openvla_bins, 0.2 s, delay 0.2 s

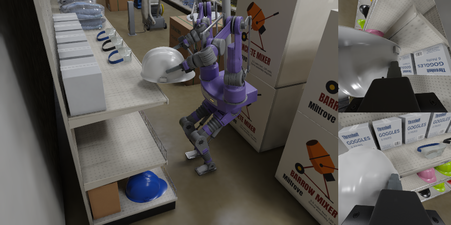R -15 -348 1573, -86 48 16, -4 -37 93, 0. L -3 -218 1404, -78 20 60, -45 48 -75, 0. Camera 1559, 2 -83 -56

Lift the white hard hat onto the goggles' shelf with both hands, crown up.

93 136 120 128 128 128 0 92 136 120 129 129 129 1
